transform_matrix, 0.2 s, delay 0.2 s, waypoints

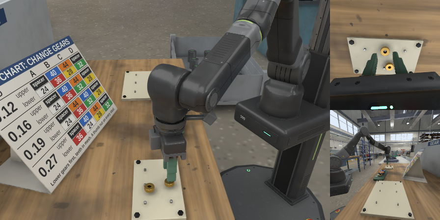R 659 178 61, 0 0 -100, 31 95 0, 34. Camera 924 622 529, -43 -75 -50, -87 49 0
matrix: -0.950 0.311 -0.001 0.659 0.311 0.950 0.002 0.178 0.002 0.002 -1.000 0.061; gripper: 0.034

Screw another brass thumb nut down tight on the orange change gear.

matrix: -0.948 0.319 -0.005 0.659 0.319 0.948 -0.002 0.178 0.004 -0.004 -1.000 0.032
